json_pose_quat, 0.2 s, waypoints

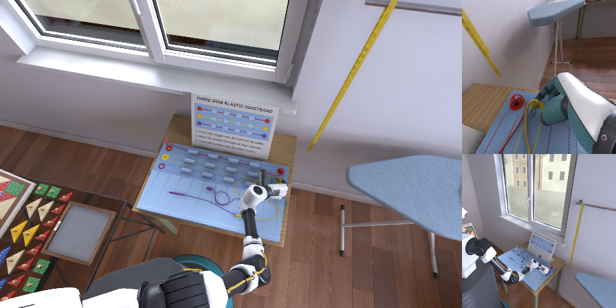R 384 -646 17, 61 -38 -69, -53 -85 0, 5, tips 16 32 124, 16 60 126, 6 45 63, -10 43 56, -22 42 51. Base. Camera 13 -294 1118, 46 -13 -88, -29 -96 -1
{"arm": {"position": [0.384, -0.646, 0.017], "rotation": [0.108, 0.885, -0.253, 0.376], "gripper": 0.005, "thumb": [0.016, 0.032, 0.124], "index": [0.016, 0.060, 0.126], "middle": [0.006, 0.045, 0.063], "ring": [-0.010, 0.043, 0.056], "little": [-0.022, 0.042, 0.051]}, "base": [0.000, 0.000, 0.000]}

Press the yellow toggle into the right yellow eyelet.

{"arm": {"position": [0.384, -0.646, 0.016], "rotation": [0.108, 0.885, -0.252, 0.376], "gripper": 0.009, "thumb": [0.016, 0.029, 0.124], "index": [0.015, 0.064, 0.126], "little": [-0.021, 0.041, 0.051]}}
